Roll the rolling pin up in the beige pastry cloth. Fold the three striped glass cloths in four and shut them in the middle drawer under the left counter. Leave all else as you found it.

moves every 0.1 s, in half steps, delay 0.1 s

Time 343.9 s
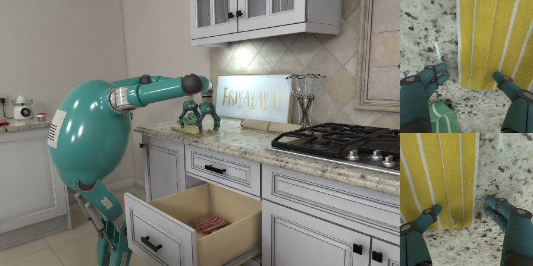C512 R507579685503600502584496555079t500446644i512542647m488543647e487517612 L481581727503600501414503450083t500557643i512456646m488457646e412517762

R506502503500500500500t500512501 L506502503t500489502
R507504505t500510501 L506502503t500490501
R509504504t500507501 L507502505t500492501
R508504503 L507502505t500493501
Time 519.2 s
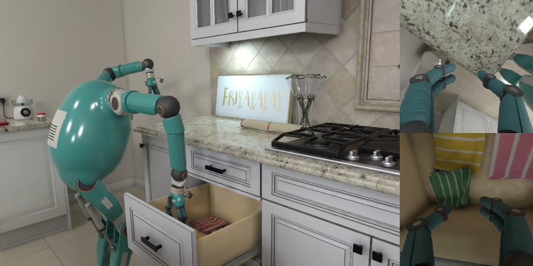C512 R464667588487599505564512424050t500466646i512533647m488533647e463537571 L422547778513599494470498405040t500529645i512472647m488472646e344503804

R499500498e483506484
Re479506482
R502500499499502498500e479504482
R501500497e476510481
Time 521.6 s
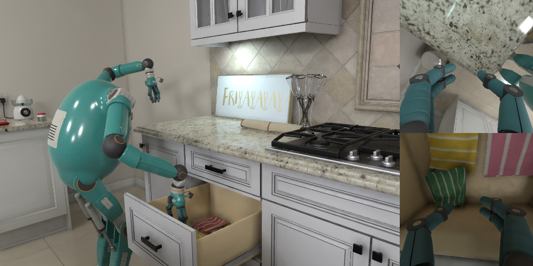C512 R464667588487599505564512424050t500466646i512533647m488533647e410573557 L422547778513599494470498405040t500529645i512472647m488472646e344503804

R502494499499502494500t500513500i500488500m500488500
R503490501500504491500t500513500i500487500m500488500
R504484500501506488500t500506500i500494500m500494500
R504480500501508484500t500510497i500492498m500492498
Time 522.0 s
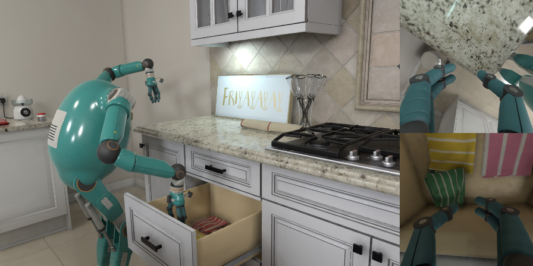C512 R465666588491599506563510423027t500478646i512522647m488522647e404578559 L422547778513599494470498405040t500529645i512472647m488472646e344503804

R504476500501508481500t500504500i500495500m500495500
R504470498501510477500t500506498i500495499m500495499
R503464496502512474500t500513494i500489496m500489496
R500460496504512473500t500501500i500499500m500499500
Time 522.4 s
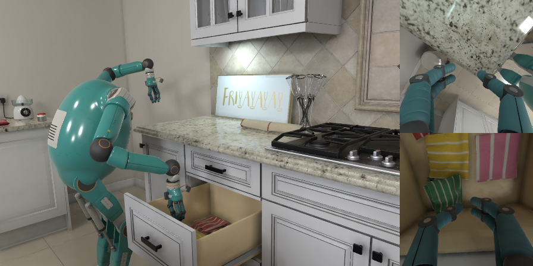C512 R466660588505600507559502419013t500485645i512515646m488515646e396575558 L422547778513599494470498405040t500529645i512472647m488472646e344503804

R499458494506512472500t500505499i500495499m500496499e430488510
R497456490511516478500t500492504i500504502m500504502e433486510
R493454486518520486500
R488452481521520489500
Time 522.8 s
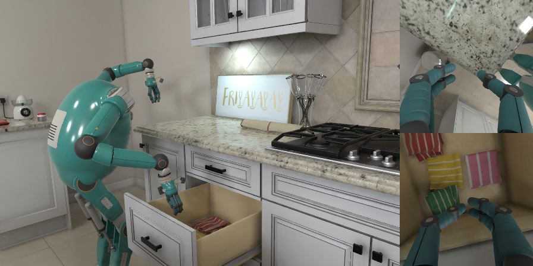C512 R466651587525596511550497413003t500491643i512510645m488511645e382572560 L422547778513599494470498405040t500529645i512472647m488472646e344503804

R482452478521520489500i500502501
R476454476521520489500m500501501
R473456474524520490500
R471460470523518492500
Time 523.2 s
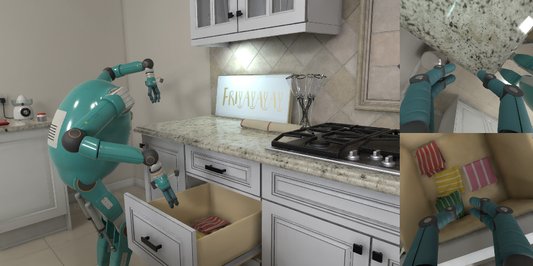C512 R463641583535591521536508407012t500485645i512514646m488514646e370564561 L422547778513599494470498405040t500529645i512472647m488472646e344503804

R468464465522516495500e455474517
R462468462522516495500
R456470460523516497500
R453478457523516497500
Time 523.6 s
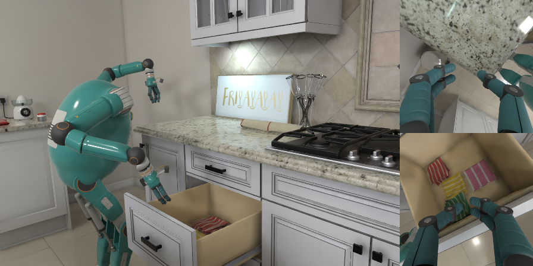C512 R456632576542585532524524406012t500485645i512514647m488514647e359558565 L422547778513599494470498405040t500529645i512472647m488472646e344503804

R451488458522514495500
R448498457520512494500
R444506455520510494500
R446512458517510493500
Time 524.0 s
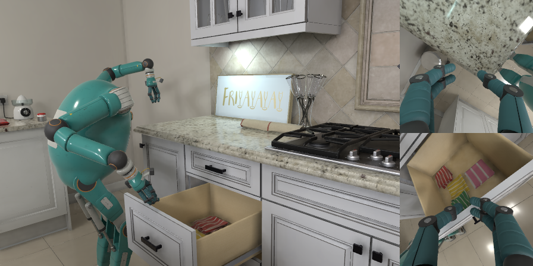C512 R445629566549577540514538409012t500485645i512514647m488514647e351557571 L422547778513599494470498405040t500529645i512472647m488472646e344503804

R450516461517510493500
R459526470517508493500
R467536477517508493500
R476550485517506493500
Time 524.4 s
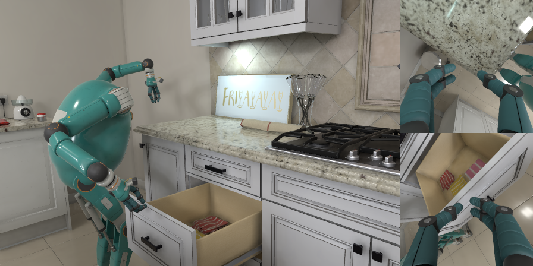C512 R435632558556569546510549414012t500485645i512514647m488514647e348562575 L422547778513599494470498405040t500529645i512472647m488472646e344503804

R482562491515506494500
R492560497512504496500
R499550503507502496500
R506538508
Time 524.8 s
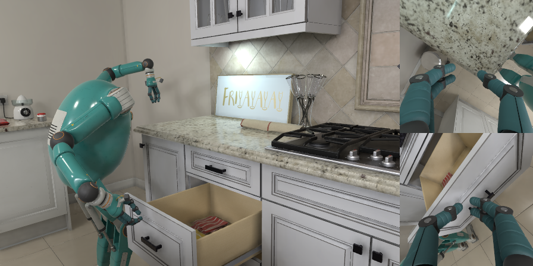C512 R432644555561560551509558419012t500485645i512514647m488514647e353571577 L422547778513599494470498405040t500529645i512472647m488472646e344503804

R509532509502500499500
R508524507502500499500
R508516507
R506508503
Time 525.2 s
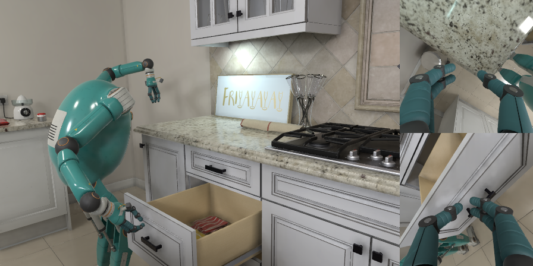C512 R433651557563558552510560421012t500485645i512514647m488514647e357576577 L422547778513599494470498405040t500529645i512472647m488472646e344503804

hold
R500500500
hold
hold
R505500504
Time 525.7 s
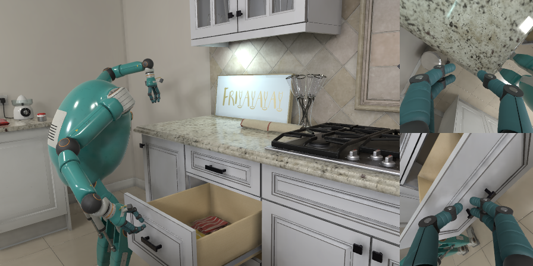C512 R434652557563558552510560421012t500485645i512514647m488514647e357577577 L422547778513599494470498405040t500529645i512472647m488472646e344503804

R511500508
R515500510
R515500512
R515500512
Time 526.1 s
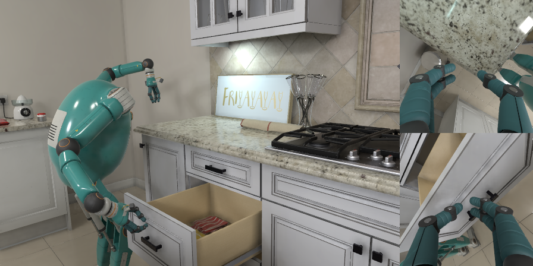C512 R436652559563558552510560421012t500485645i512514647m488514647e357577578 L422547778513599494470498405040t500529645i512472647m488472646e344503804

R513500511
R512502510
R511502508
R512500510
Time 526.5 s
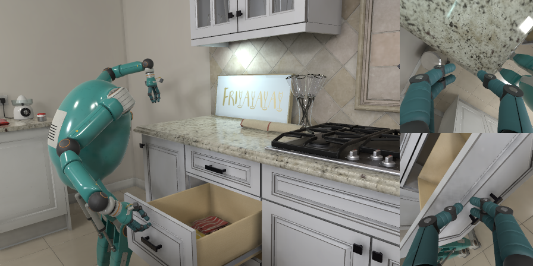C512 R439652562563558552510560421012t500485645i512514647m488514647e357578578 L422547778513599494470498405040t500529645i512472647m488472646e344503804

R515500512
R520500517
R526500520499500498500
R534500525e505514509
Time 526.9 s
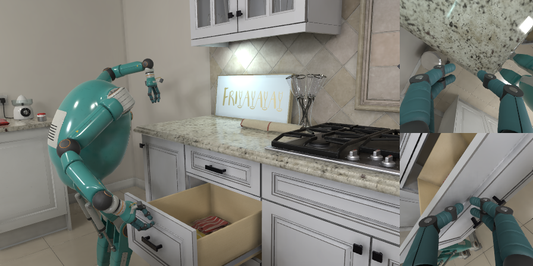C512 R442652564562558552510560421011t500486645i512514647m488514647e358578578 L422547778513599494470498405040t500529645i512472647m488472646e344503804

R538500530
R542500532
R545500533t500497502
R546502535
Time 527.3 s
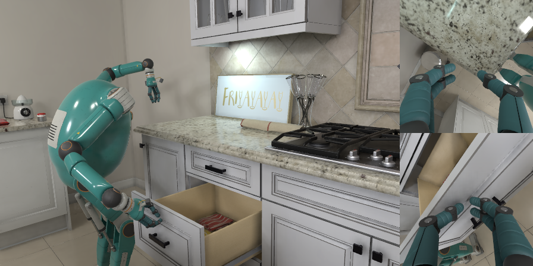C512 R450652571563558552511560421010t500487645i512514647m488514647e359580579 L422547778513599494470498405040t500529645i512472647m488472646e344503804

R545502533t500497502
R544500536t500497501
R544500536t500497501
R544500536
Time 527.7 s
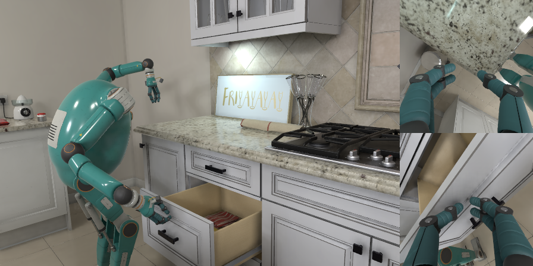C512 R459652578563558552511560421011t500486646i512514647m488514647e361582579 L422547778513599494470498405040t500529645i512472647m488472646e344503804

R545502533
R545502533t500497501
R543500534t500497501
R543500534
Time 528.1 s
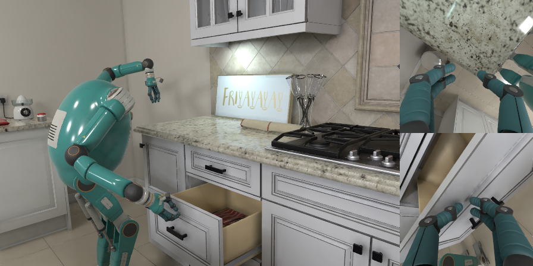C512 R468652585562558552511560421012t500485646i512514647m488514647e365585578 L422547778513599494470498405040t500529645i512472647m488472646e344503804

R543500534
R546500535
R546500535
R543500534
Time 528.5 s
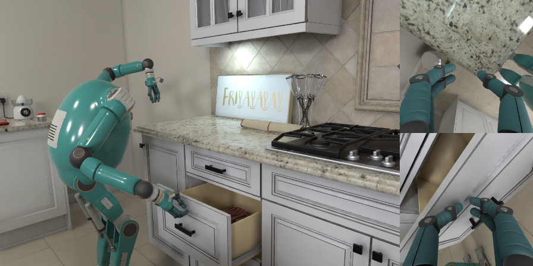C512 R476652592562558552511560421013t500484646i512514647m488514647e370587576 L422547778513599494470498405040t500529645i512472647m488472646e344503804

R543500534t500498500
R543502534
R545502533501502497500
R543502534
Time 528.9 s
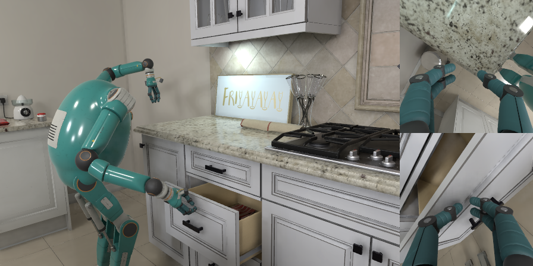C512 R485652599562558552511560421013t500484645i512514647m488514647e377589575 L422547778513599494470498405040t500529645i512472647m488472646e344503804

R543500534500500500500t500498501
R543500534
R543500534
R542502532e535518506
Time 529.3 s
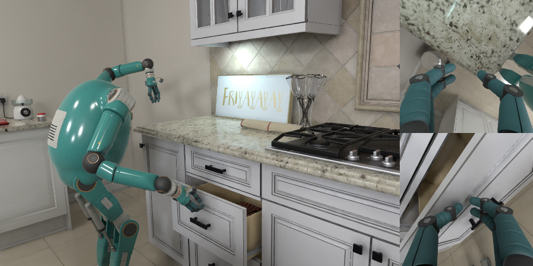C512 R493652607563558552511560421013t500484645i512514647m488514647e384592574 L422547778513599494470498405040t500529645i512472647m488472646e344503804

R541502530t500498501
R536502529
R532502526
R526502520t500499501
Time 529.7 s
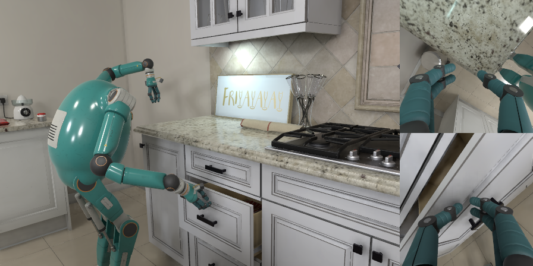C512 R501652613563558552511560421013t500484645i512514647m488514647e391595576 L422547778513599494470498405040t500529645i512472647m488472646e344503804

R523500517
R516500514
R512502510
R507502505
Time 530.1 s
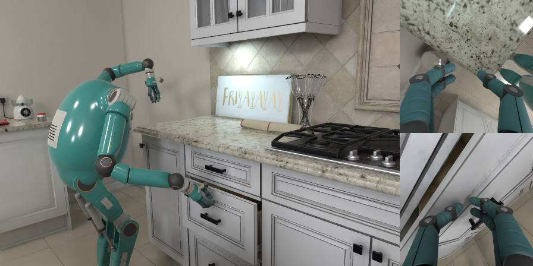C512 R505652617563558552511560421012t500485646i512514647m488514647e395597576 L422547778513599494470498405040t500529645i512472647m488472646e344503804

hold
hold
R506500503
R511502508
R515502510
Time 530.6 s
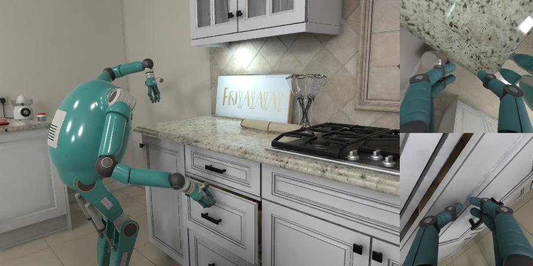C512 R506652617563558552511560421012t500485646i512514647m488514647e396597576 L422547778513599494470498405040t500529645i512472647m488472646e344503804

R515502512
R518500513
R516502514
R515502512
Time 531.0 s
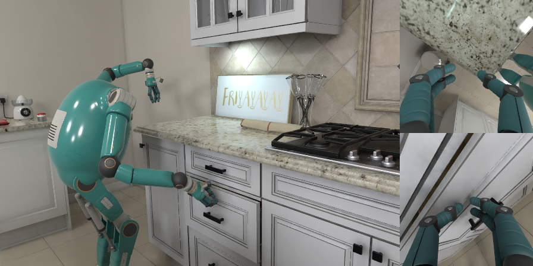C512 R509652619563558552511560421012t500485646i512514647m488514647e399598577 L422547778513599494470498405040t500529645i512472647m488472646e344503804

R512502510
R511500508
R508500507
R508502507
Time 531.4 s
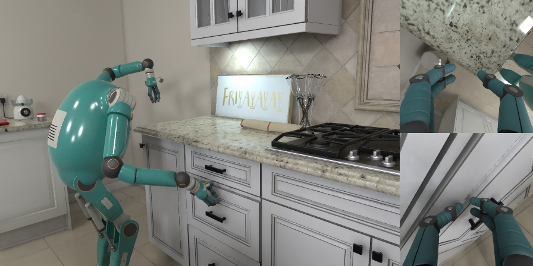C512 R511652622563558552511560421012t500485646i512514647m488514647e402599578 L422547778513599494470498405040t500529645i512472647m488472646e344503804

R507502505
R506502503
R506500503
R504500503t500497501
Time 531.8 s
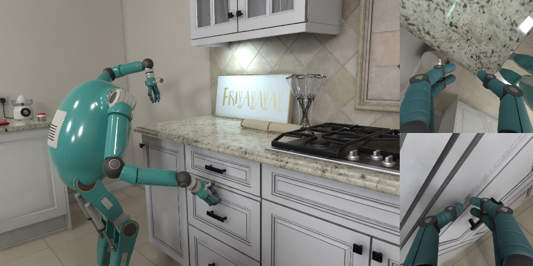C512 R513652623563558552511560421012t500485646i512514647m488514647e403599579 L422547778513599494470498405040t500529645i512472647m488472646e344503804

hold
hold
R498500496t500487501i500508500m500508500 L500500500t500509500i500491500m500492500
R491500491t500476500i500516500m500516500 L497498499t500517500i500483500m500483500
R483498484t500467499i500524500m500524500 L492496497t500524500i500476500m500476500
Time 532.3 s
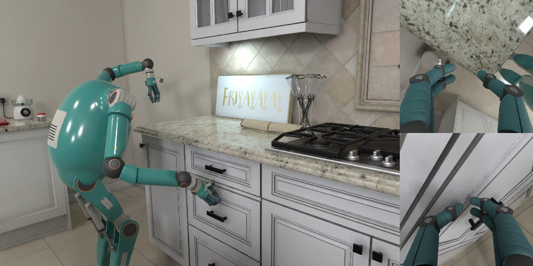C512 R513652622563558552511560421014t500484646i512515647m488515647e403599578 L422547778513599494470498405042t500531646i512471647m488471646e344503804

R474496477t500460496i500527500m500527500 L489494497t500525500i500473500m500473500
R464494471t500466496i500529500m500528500 L489494497t500527500i500476500m500476500
R461492469t500480499i500528499m500528499e460486492 L487494498t500522500i500477500m500477500
R461490469t500483501i500528499m500528499 L487494498t500513500
